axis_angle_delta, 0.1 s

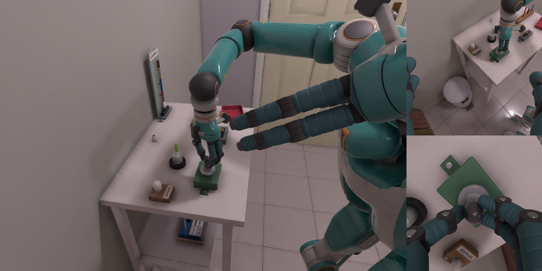R 439 -228 79, -1 0 -100, -52 85 0, 13, tips 0 -18 145, 12 13 147, -12 13 146. L 383 105 424, 43 -67 -61, -87 -48 -10, 126, tips 0 75 145, 12 -74 147, -12 -74 147. Base. Camera 518 350 584, -10 -81 -58, -99 15 -4

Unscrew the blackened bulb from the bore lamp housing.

right position: 0.0 0.0 0.0; rotation: 0.02 -0.01 1.00 29.5; gripper: 0.0; thumb: 0.0 1.1 -0.4; index: 0.0 -1.0 -0.4; middle: 0.0 -0.8 -0.3
left position: 0.0 0.0 0.0
base: 0.0 0.0 0.0
